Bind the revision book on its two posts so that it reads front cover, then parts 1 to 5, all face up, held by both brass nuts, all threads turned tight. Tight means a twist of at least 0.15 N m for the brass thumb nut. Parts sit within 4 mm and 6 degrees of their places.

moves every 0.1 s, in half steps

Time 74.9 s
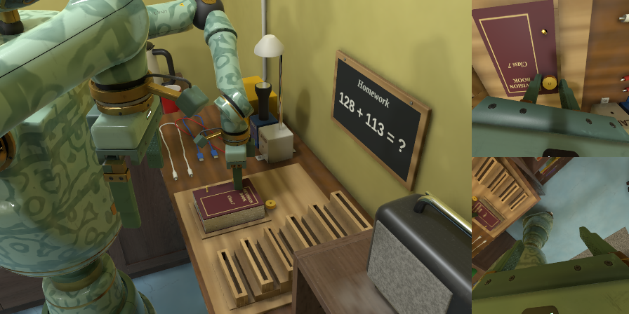C534 R465591359499600500492499400110e422547302 L492672467501600500499500600035e475579528

L500500500500406500500
L499498502500384500500
L497498501498382499500
L497498501498382499500
L498498499500382500500
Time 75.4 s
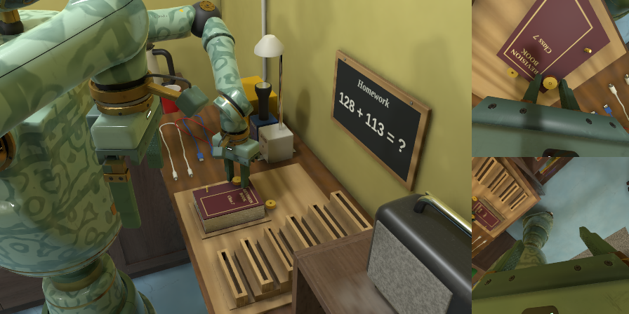C534 R464591359499600500492500400110e422547302 L491671468501600499415501552035e472586531

L500500500500380500500
L500500500500380500500
L498498499500380500500
L498498499500382500500
L498498499500382500500
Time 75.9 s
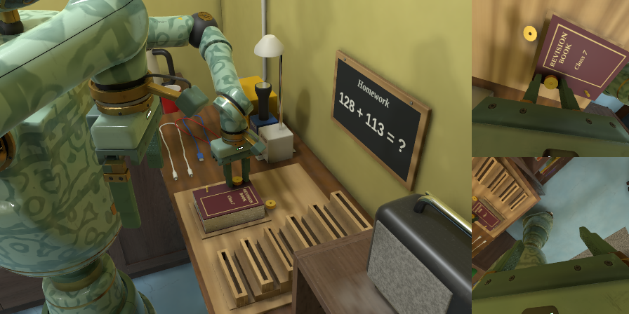C534 R464591359499600500492500400110e422547302 L491671468501600499416500445035e470594534

L500498500500382500500
L501498498500380500500
L499500497500382500500
L498500499500382500500
L498498499500380500500
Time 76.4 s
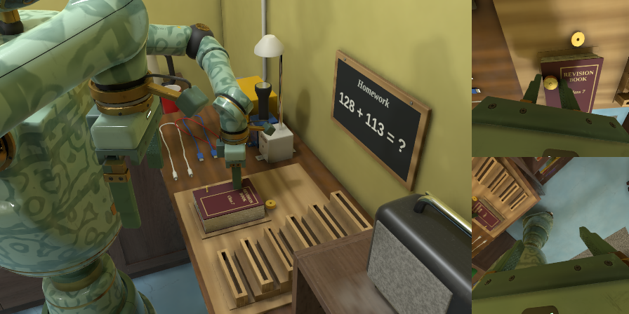C534 R465591359499600500492500400110e422547302 L491671467501600499512499401035e467602535

L500498500500380500500
L500498500500382500500e492522497
L501498498500382500500
L499498497500382500500
L498500499500380500500
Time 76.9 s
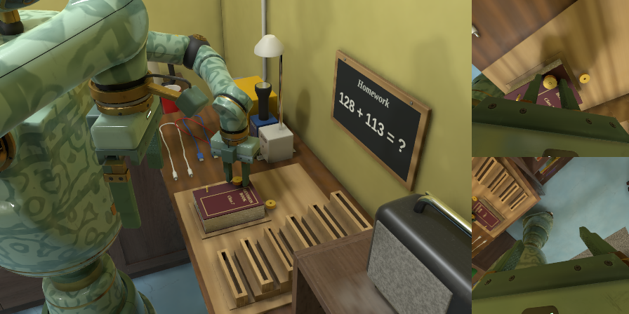C534 R465591359499600500492500400110e422547302 L491670467501600499595498468035e464609535

L500500500499382502500
L500498500499382502500
L500498500500388500483
L498500499500430500500
L500500500500476500500
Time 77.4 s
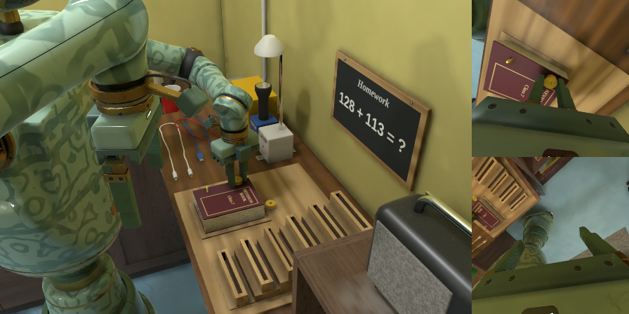C534 R465591359499600500492500400110e422547302 L491670467501600499580499560025e460617533

hold
L498500499500508500492
L498500499500550500500
L498500499500596500500
L500500500500616500500
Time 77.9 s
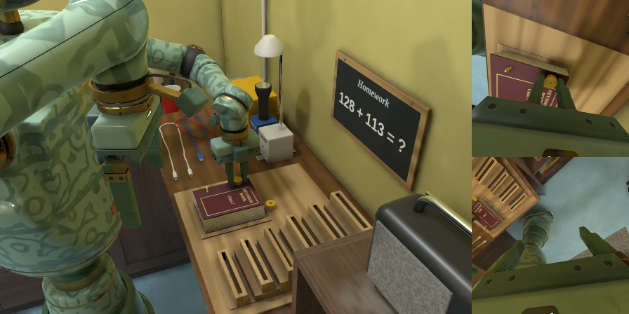C534 R465591359499600500492499400110e422547302 L491670467501600499596499529025e462614534

L499500502501618498500
L499500502501618498500
L499500502501618498500
L499500502501620498500
L499500502501620498500
